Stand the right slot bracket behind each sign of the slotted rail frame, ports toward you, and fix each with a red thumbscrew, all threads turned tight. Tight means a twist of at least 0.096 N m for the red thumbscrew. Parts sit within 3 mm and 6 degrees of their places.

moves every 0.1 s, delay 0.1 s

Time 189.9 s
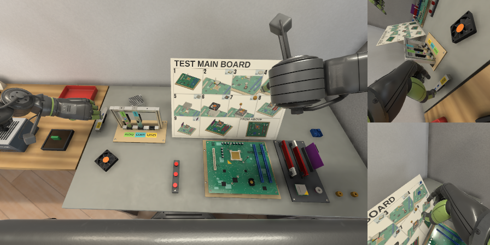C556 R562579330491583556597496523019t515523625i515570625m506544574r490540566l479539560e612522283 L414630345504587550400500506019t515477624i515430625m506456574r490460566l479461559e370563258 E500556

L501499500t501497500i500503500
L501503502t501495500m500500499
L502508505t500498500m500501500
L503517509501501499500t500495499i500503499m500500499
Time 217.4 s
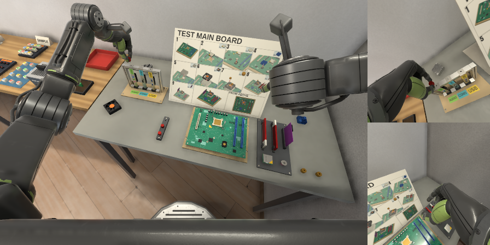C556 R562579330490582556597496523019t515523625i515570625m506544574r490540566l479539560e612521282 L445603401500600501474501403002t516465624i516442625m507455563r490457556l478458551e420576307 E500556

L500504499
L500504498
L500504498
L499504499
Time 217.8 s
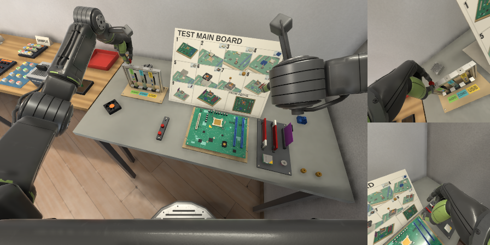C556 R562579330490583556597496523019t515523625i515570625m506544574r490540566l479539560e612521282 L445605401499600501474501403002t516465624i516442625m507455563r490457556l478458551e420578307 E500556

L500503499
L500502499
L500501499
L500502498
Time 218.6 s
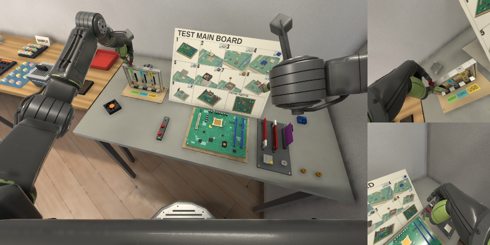C556 R562579330490583556597496523019t515523625i515570625m506544574r490540566l479539560e612521282 L445608401499600501474501403002t516465623i516441625m507455563r490457556l478458551e421579307 E500556

hold
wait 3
Lt501494498i501506498m500500501r500500501l500500501
Lt500504500i500496500m500500502r500501502
Lt500505500i500495500m500500503r500501502l500501502
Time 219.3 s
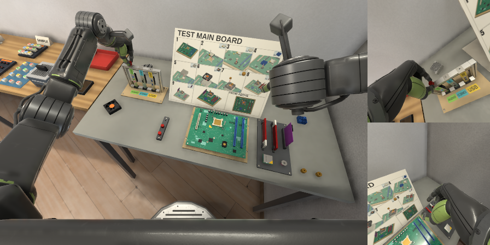C556 R562579329490583556597496523019t515523625i515570625m506544574r490540566l479539560e612521282 L445607401499600501474501403002t516465623i516441625m507455563r490457556l478458551e421579307 E500556

Lr500501502l501501502
Lt501502500i499498500m500500502r500500502l501501502
Lm500501502r500500502
Lt501499500i499502500l500500501
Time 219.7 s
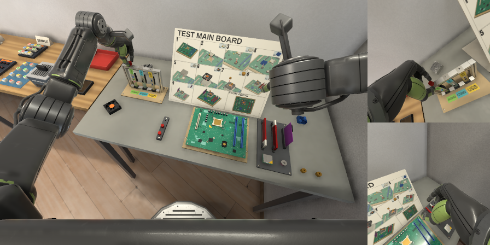C556 R562579330490582556597496523019t515523625i515570625m506544574r490540566l479539560e612521282 L445607401499600501474501403009t516469623i516436625m507455566r490458559l478459554e421579307 E500556

Lt501494499i500506499m500500502r500500501l500500501
Lt501488498i502513498r500500501l500500501
Lt501485496i503515496
Lt497487497i502514496
Li502514495m500500501r500500501
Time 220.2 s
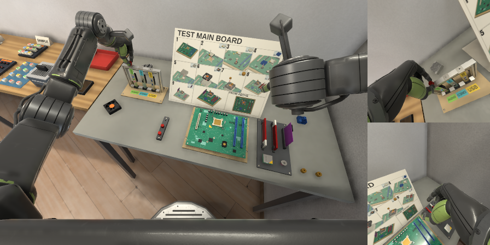C556 R562579330490583556597496523019t515523625i515570625m506544574r490540566l479539560e612521282 L445607401499600501474501403002t517465623i517441626m507455568r490458561l478459555e421579307 E500556

Lt497487496l501500501
Li503514495
Lt499486496i504515495
Lt499485496
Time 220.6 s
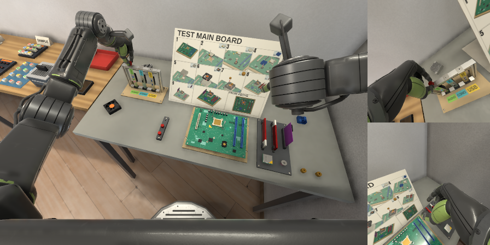C556 R562579330490582556597496523019t515523625i515570625m506544574r490540566l479539560e612521282 L445607401499600501474501403001t514464624i517441626m507455569r490458562l479459556e420579307 E500556

Li502515495
Lt501485496i500515495
Lt502485496
Lt497498500i503502500
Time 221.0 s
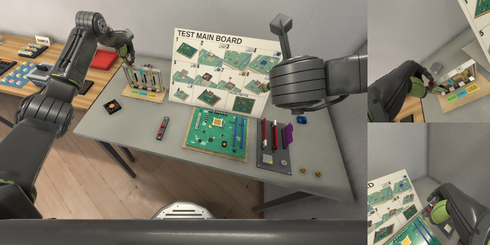C556 R562579330490582556597496523019t515523625i515570625m506544574r490540566l479539560e612521282 L445607401499600501474501403000t509462624i523444626m507455569r490458562l479459556e420579307 E500556

Lt495501500i504499500
Lt496502500i504498500
Lt499504500i500496500
Lt506506500i495494500
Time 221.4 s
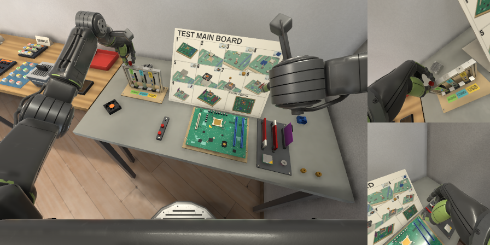C556 R562579330490583556597496523019t515523625i515570625m506544574r490540566l479539560e612521282 L444607401499600501474501403000t504463624i528443626m507455569r490458562l479459556e421578307 E500556

Lt511506500i490494500
Lt511505500i489496500
Lt507499499i493502499
Lt503491498i498509498
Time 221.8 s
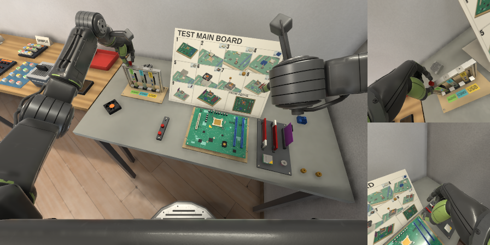C556 R562579330490582556597496523019t515523625i515570625m506544574r490540566l479539560e612521282 L445607401499600501474501403008t515469624i517437626m507455569r490458562l479459556e421579307 E500556

L500499499t502485496i502515496
Lt498486497i502515496
hold
Lt498487496i503514495
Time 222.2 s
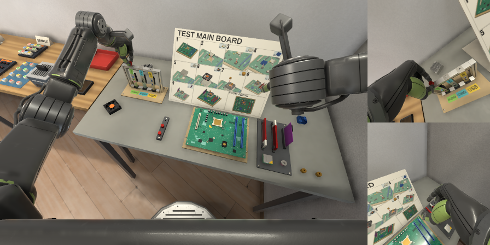C556 R562579330490582556597496523019t515523625i515570625m506544574r490540566l479539560e612521282 L444607401499600501474501403002t516465623i516441625m507455569r490458562l479459556e421579307 E500556

hold
Lt499486496i504515495
Lt499485496i503515495
Li503515495
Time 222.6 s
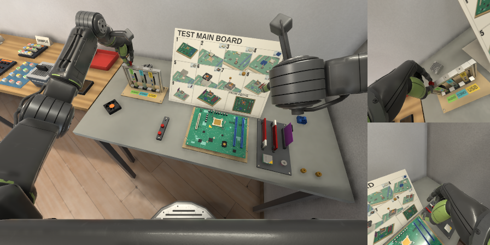C556 R562579330490582556597496523019t515523625i515570625m506544574r490540566l479539560e612521282 L445607401499600501474501403001t513464624i518441626m507455569r490458562l479459556e421578307 E500556

Lt502485496
Li500514495
Lt498498500i502502500
Lt496500500i503499500
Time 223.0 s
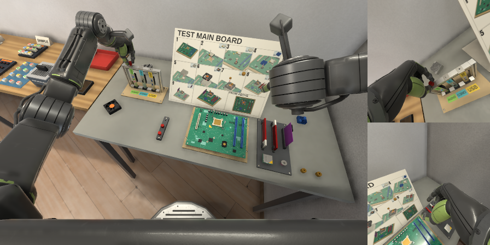C556 R562579330490582556597496523019t515523625i515570625m506544574r490540566l479539560e612521282 L445607401499600501474501403000t508461623i524445625m507455569r490458562l479459556e421579307 E500556

Lt495502500i504498500
Lt498503500i502497500
Lt503506500i497495500
Lt509507500i491494500
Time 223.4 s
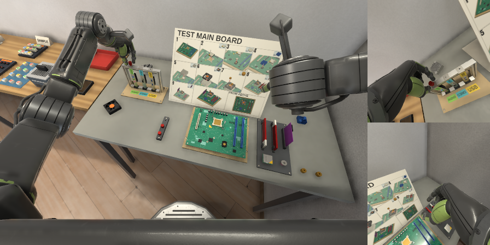C556 R562579330490583556597496523019t515523625i515570625m506544574r490540566l479539560e612521282 L445607401499600501474501403000t503463623i528443626m507455569r490458562l479459556e421578307 E500556

Lt512505500i488495500
Lt510501500i492499500
Lt505494499i496506499
Lt502487497i501513497
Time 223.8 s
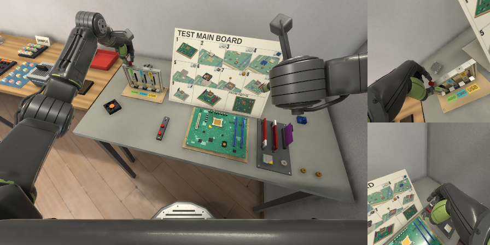C556 R562579330490582556597496523019t515523625i515570625m506544574r490540566l479539560e612521282 L445607401499600501474501403007t516468624i516437626m507455569r490458562l479459556e421579307 E500556

Lt501485496i502515496
Lt498487496i503514495
hold
Lt498487496i503514495
